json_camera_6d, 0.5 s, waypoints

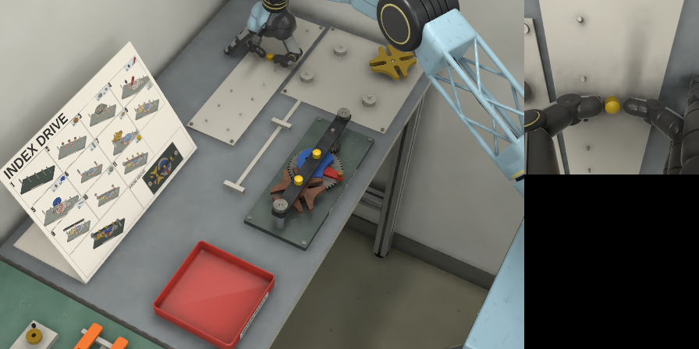R 20 -297 2012, -6 60 79, -87 -42 26, 23, tips 0 -23 156, 30 105 172, 0 24 160, -30 105 172. Base. Camera 1371, 0 -63 -78
{"arm": {"position": [0.020, -0.297, 2.012], "rotation": [-0.492, 0.675, -0.549, -0.869, -0.422, 0.260], "gripper": 0.023, "thumb": [0.000, -0.023, 0.156], "index": [0.030, 0.105, 0.172], "middle": [0.000, 0.024, 0.160], "ring": [-0.030, 0.105, 0.172]}, "base": [0.000, 0.000, 0.000]}

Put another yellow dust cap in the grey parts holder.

{"arm": {"position": [0.035, -0.286, 1.931], "rotation": [-0.598, 0.622, -0.506, -0.800, -0.505, 0.325], "gripper": 0.036, "thumb": [0.000, -0.031, 0.158], "index": [0.030, 0.125, 0.157], "middle": [0.000, 0.029, 0.160], "ring": [-0.030, 0.125, 0.157]}, "base": [0.000, 0.000, 0.000]}
